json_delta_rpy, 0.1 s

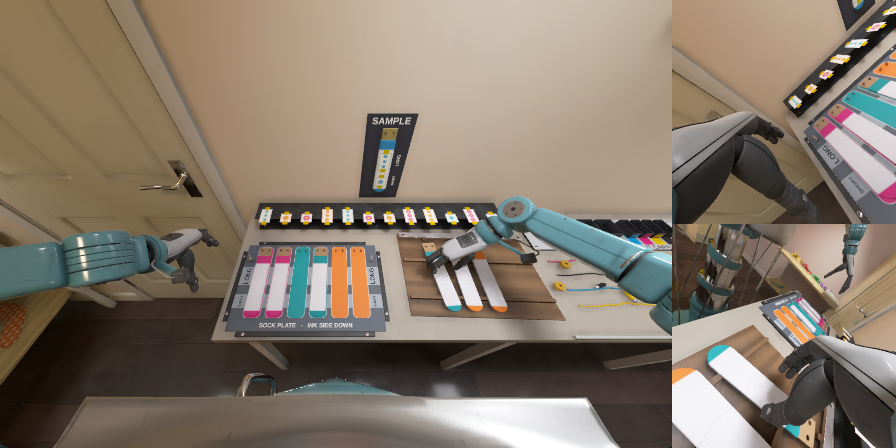R 427 -312 58, -1 0 -100, -9 100 0, 52, tips 15 13 124, 21 80 125, 4 80 126. L 379 311 163, 0 0 -100, -100 0 0, 96, tips 15 12 123, 21 -106 124, 4 -106 125. Base. Head 0 50. Camera 111 0 627, 64 0 -77, 0 -100 0

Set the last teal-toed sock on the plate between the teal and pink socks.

{"right": {"position": {"x": 0.0, "y": 0.7, "z": -7.0}, "rotation": {"roll": 0.0, "pitch": -0.2, "yaw": -0.3}}}
